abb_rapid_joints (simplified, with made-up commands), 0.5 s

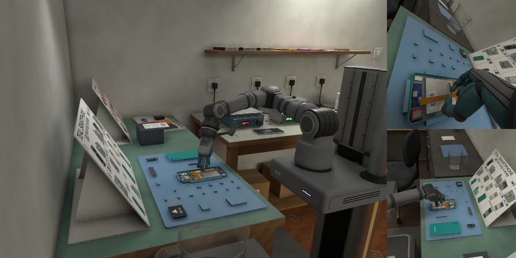R joints 90 79 88 113 -62 50 -32, 460 -82 22, 1 1 -100, 69 72 1, 5, tips 14 27 90, 15 53 92, 5 36 62. Torso joints 522. Base. Camera 804 749 452, -32 -90 -30, -94 33 1
MoveAbsJ [89.7,78.7,88.4,112.7,-61.5,50.5,-31.6], v10, fine, tool0;
g_MoveTo 5.0;
Set_thumb [14.3,26.8,90.4];
Set_index [14.8,52.6,91.5];
Set_middle [5.3,36.1,62.0];
Set_torso [521.6];
Set_base [0.0,0.0,0.0];

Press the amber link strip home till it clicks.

MoveAbsJ [90.8,46.6,80.5,129.3,-88.7,25.0,45.6], v300, fine, tool0;
g_MoveTo 4.7;
Set_thumb [14.4,27.1,90.3];
Set_index [14.6,51.7,91.6];
Set_middle [5.3,36.2,62.3];
Set_base [0.0,-0.1,0.0];
